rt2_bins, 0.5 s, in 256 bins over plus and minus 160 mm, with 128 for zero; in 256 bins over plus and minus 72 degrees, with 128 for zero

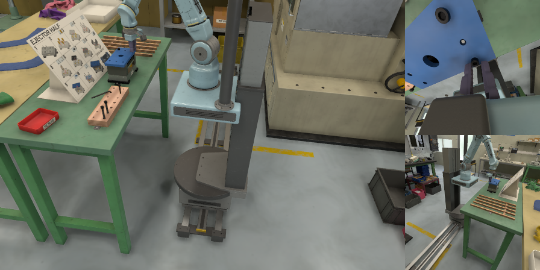R 449 -97 946, 1 0 -100, -28 -96 0, 15. Base. Camera -91 1323 1597, 8 -77 -63, -99 -14 4

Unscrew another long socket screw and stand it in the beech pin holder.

0 144 120 128 128 128 128 201 128 128 128
